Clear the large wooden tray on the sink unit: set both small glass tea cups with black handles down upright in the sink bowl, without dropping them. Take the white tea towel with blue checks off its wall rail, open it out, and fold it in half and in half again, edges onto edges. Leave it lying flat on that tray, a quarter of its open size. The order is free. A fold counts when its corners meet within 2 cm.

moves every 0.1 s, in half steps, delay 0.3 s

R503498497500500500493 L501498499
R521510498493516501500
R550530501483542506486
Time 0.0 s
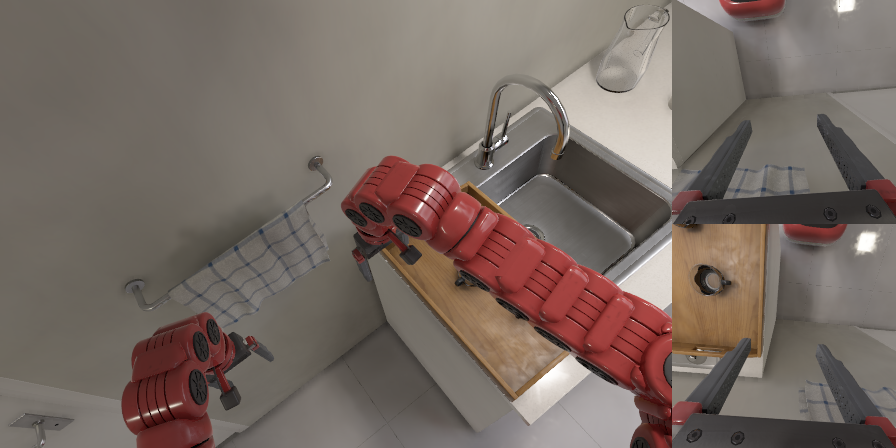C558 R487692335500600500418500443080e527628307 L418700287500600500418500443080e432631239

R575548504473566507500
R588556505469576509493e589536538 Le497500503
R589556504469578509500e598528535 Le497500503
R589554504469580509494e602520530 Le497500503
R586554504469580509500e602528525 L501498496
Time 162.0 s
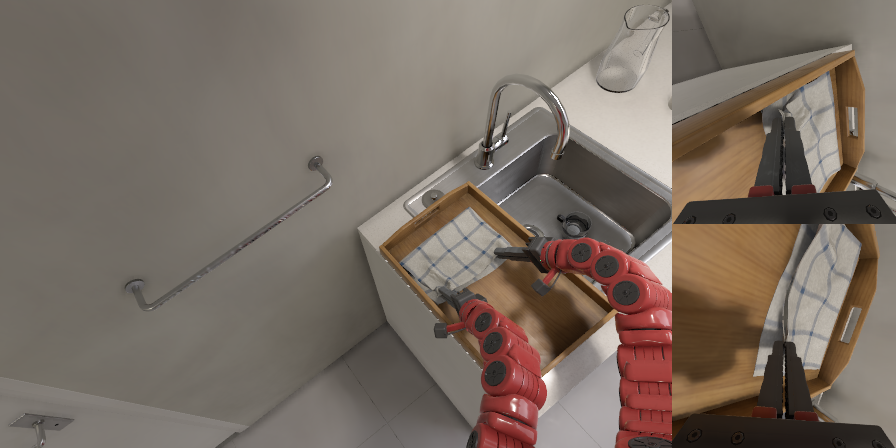C558 R552746362444570543445429544002e590693282 L516746339467572561472431567003e525684250

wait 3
L497498497
hold
hold
R487472510503498503500 L486476511504498501500
R475448520506498506500 L472456523507498504500
R465432527510496507500 L461440534510496504500
R461432529511496508500 L458438537511496503500
R459434530511496508500e490478524 L455438540513496504500
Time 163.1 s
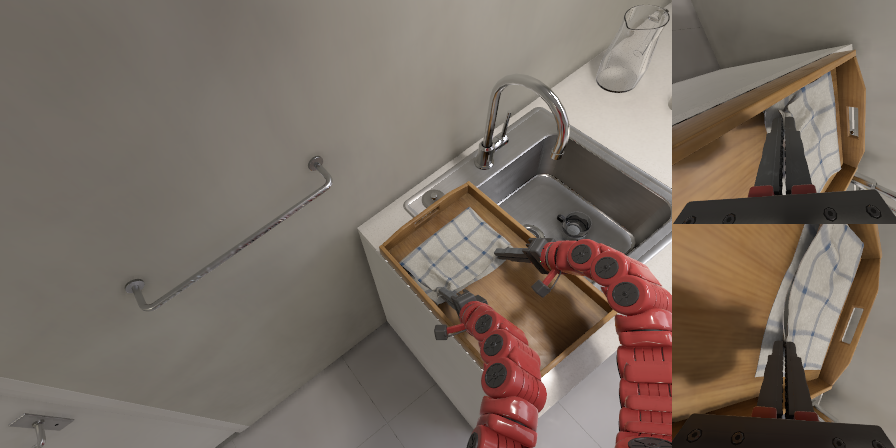C558 R552747362444570543444429543002e590693282 L516747339467571562472430566003e525685249

R459436533510498510500 L454440541514498503500
R459440533511498508500 L452444543514500503500
R459444533510500507500 L454450544514500500500
R462452530510500507500 L459460538513500499500
R465460524507500507500 L465470533511500497500
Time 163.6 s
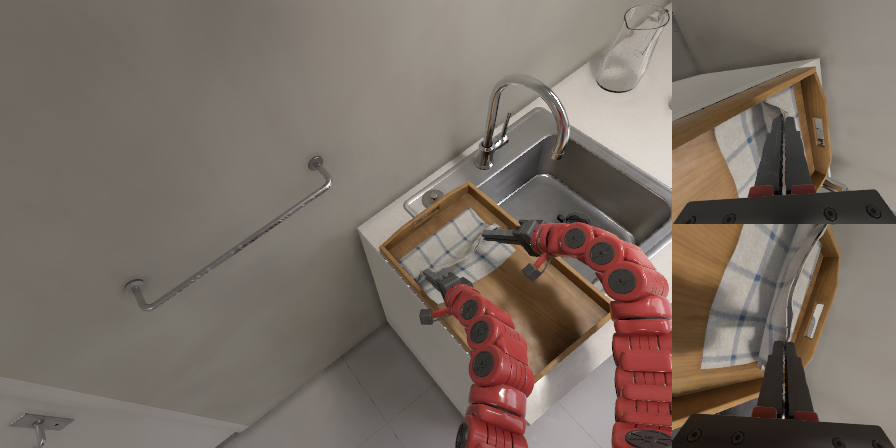C558 R543732369439563547448423536002e588689287 L507734348463565567473424559003e522681253

R476472513 L473486519507502499500
L484498507
R501500490500498500500 L500510492500500500500
R511514480496498499500 L511520477494498500500
R521528473493498496500 L522528466492498500500
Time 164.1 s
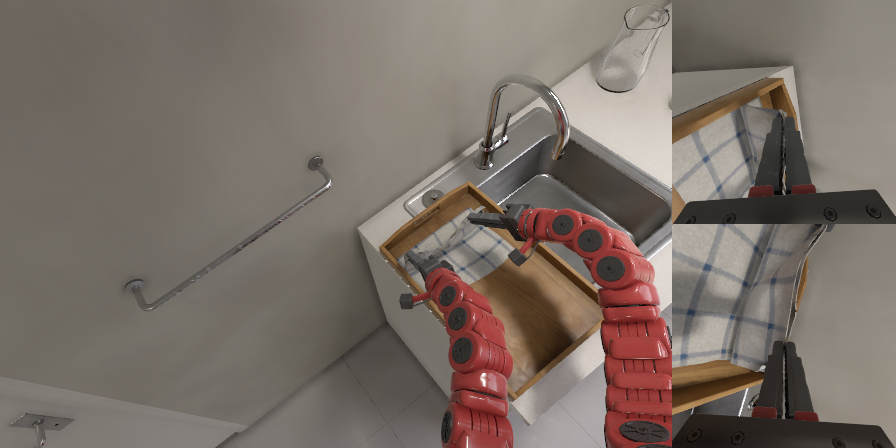C558 R536723376435557550452418532002e585686291 L498726356464559572472419552003e517677257

R527536467490498496500 L527532462489498500500
R529542464489500494500 L531534460489498500500
R529546464489500494500 L531536460489498500500
R529548464490500493500 L531536460489500500500
R529548467490500493500 L531534463490500499500
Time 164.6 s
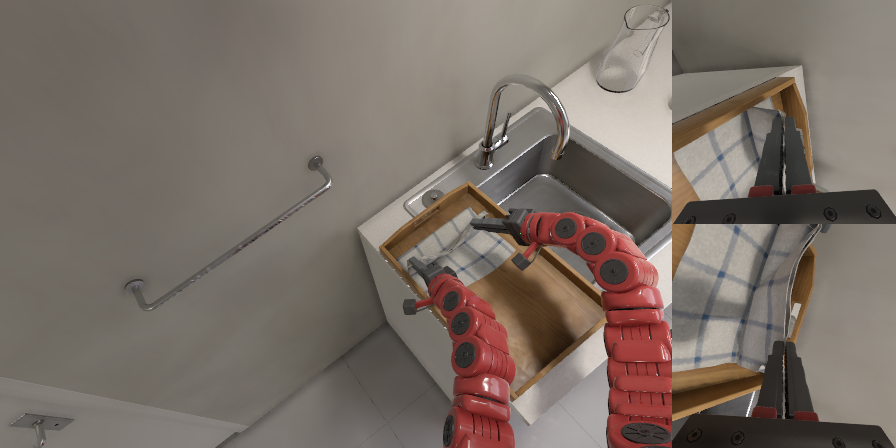C558 R538727372436560547450420534002e586687289 L501731352464562570472421555003e518680256

R528544469493502493500 L531532466493500499500
R525540472494502494500 L531528469494500497500
R518526479496502496500 L522520477496500499500
L511508486
hold
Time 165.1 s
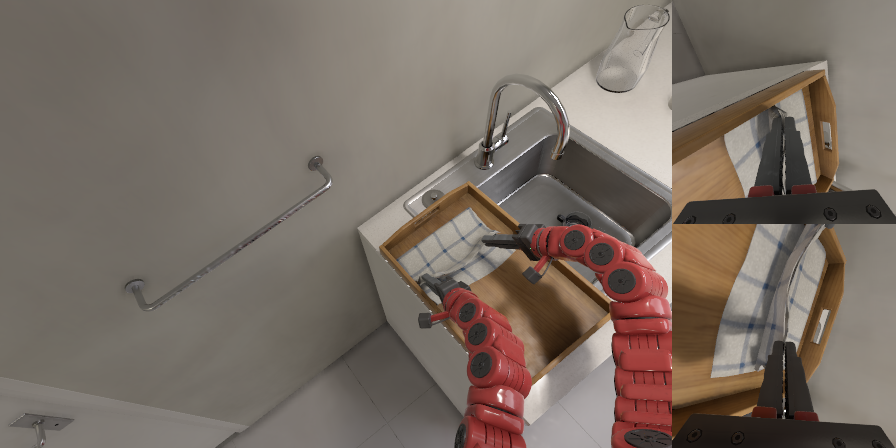C558 R545737365439566543447425540002e589690286 L508739345464567565472426561003e522683252

hold
hold
hold
R507502496501500499500 L507500496500502497500
R513506496 L516504493
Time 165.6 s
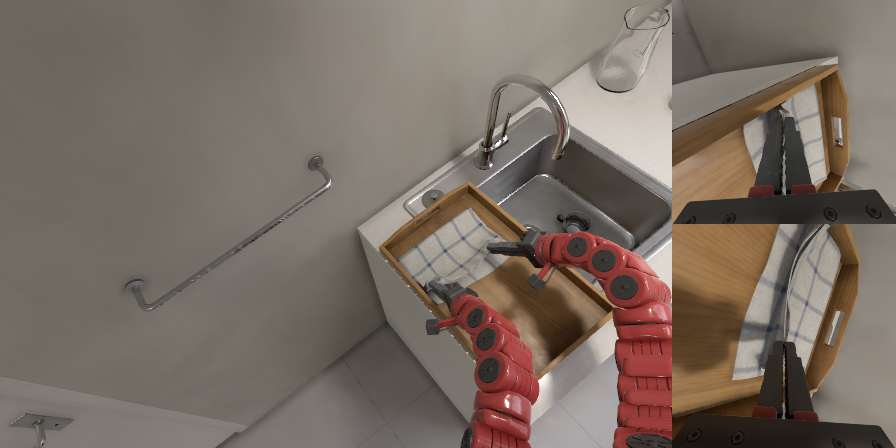C558 R547741363440568542446427542002e590691284 L510742342464569563471427562003e524684251

R517510494501502496500 L520506491501504496500
R517510494501504496500 L521508490501504496500
R516512493 L517508489501502496500
R516514493501502496500 L515510487501502496500
R513514493 L513512487
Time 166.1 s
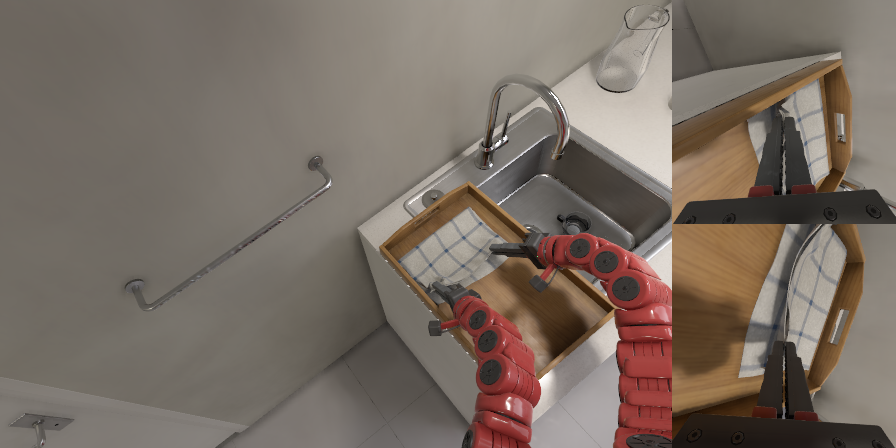C558 R549743363441569543445427542002e590692283 L513743341466569564471428563003e524684250

R510514493 L511512486499502496500
L507508490
R503502494 L503502494499500499500
hold
hold
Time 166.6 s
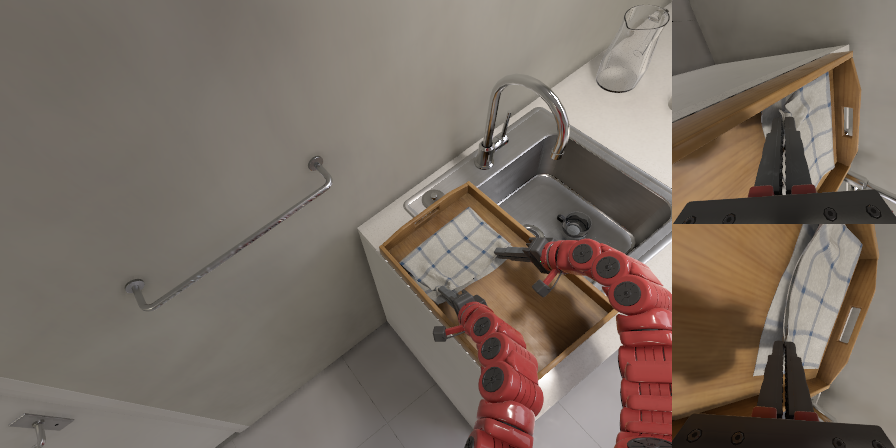C558 R552746362443570544445428542002e591693282 L516746339469570565470428563003e524687248

hold
R486472509503498503500 L485476510504498501500
R472448520506496506500 L469454526507498504500
R461430529509496506500 L455436537510496507500
R456428533510496507500 L452436540513496507500
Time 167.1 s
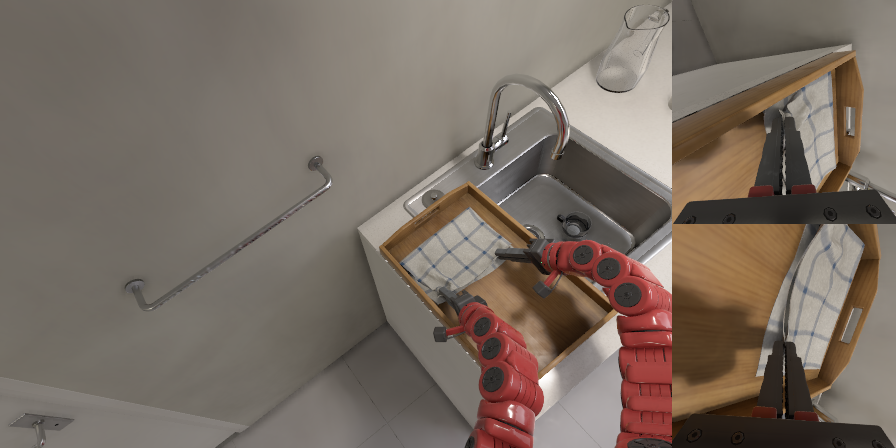C558 R552747361443570544445428542002e591693281 L516747339469570564470429563003e524687248

R455430534511498508500 L449438540513496507500
R455434534510498510500 L449442543513498504500
R455438534510498510500 L451446544514500503500
R455444534510498510500 L454452544513502501500
R463454529510500507500 L461462537511502500500
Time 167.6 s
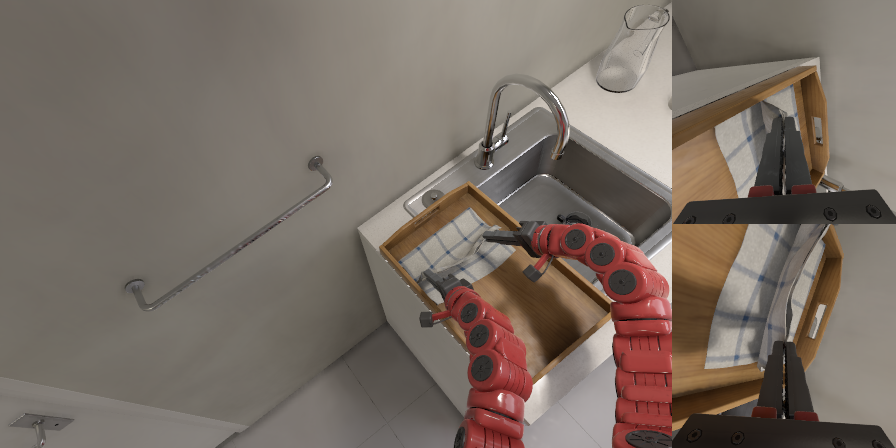C558 R545734368439565546447424537002e589690286 L508736347465564568471423557003e521683251

R472466520 L469476526508502500500e489478520
R487484504501500501500 L487494507503500500500e499488510
R501502490497500500500 L503512489497500500500e509494503
R515520476493498499500 L517526472492498500500
R525532469491498497500 L525534463490498501500
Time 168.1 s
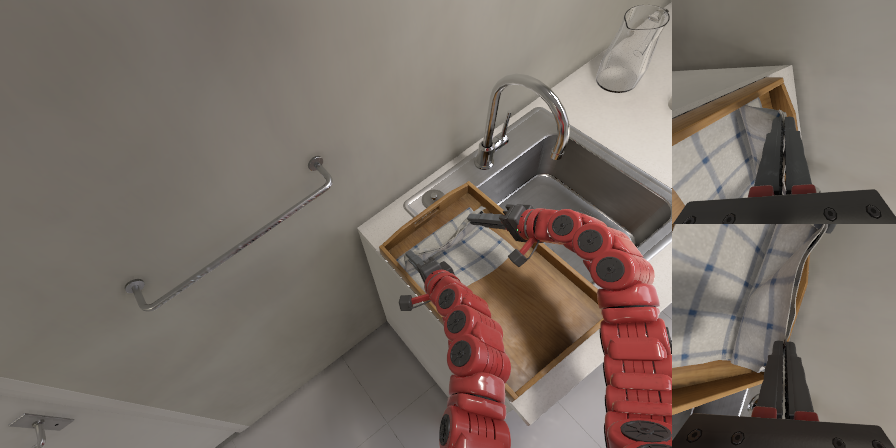C558 R536724375435558550451419531002e585687291 L499727356464558573473419551003e517679256

R529540464490498496500 L528536460489496500500
R531546463490500493500 L531536460489498500500
R531548463490500493500 L531534463490498499500
R531548466490502493500 L529534464490500499500
R529546467491502494500 L528532469491500497500
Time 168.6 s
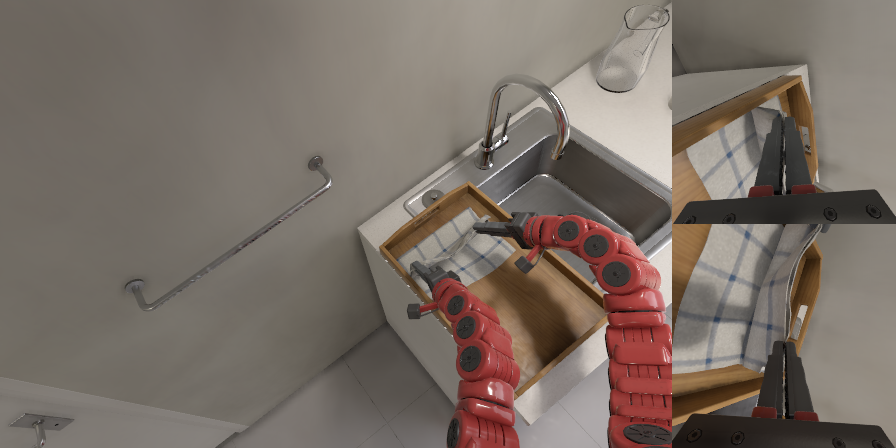C558 R540729370436561546450421535002e586688289 L503733351463562569472422556003e519680255

R528542472493502493500 L528530472493500496500
R527536476494502494500 L528528474494500494500
R524530481497502494500 L527524479496502496500
R523524486499502496500 L525520483497502494500
R520520489500502494500 L523516486
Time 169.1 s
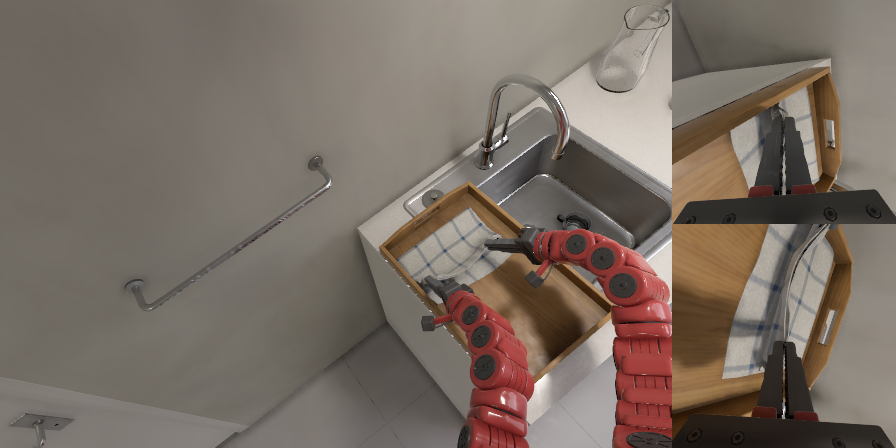C558 R546740364440567543446426541002e589691285 L509741344464567565471426560003e523683252

R518518490 L518514487499500496500
R514516491 L514512489500500497500
R508508494500502497500
hold
R500498497
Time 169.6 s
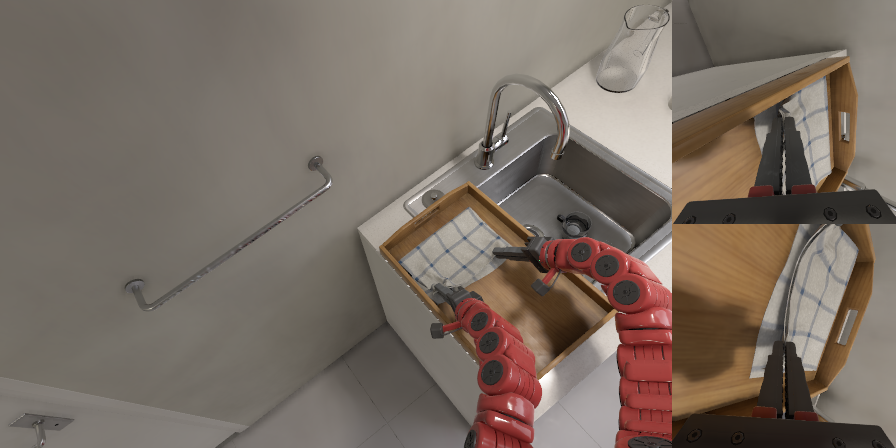C558 R551746361443570543445428542002e590693282 L514746341467569564469428562003e525685250

L500498497
hold
R500496497
hold
R499494499501500501510 L499494499500500500510
R497492500 L497492500
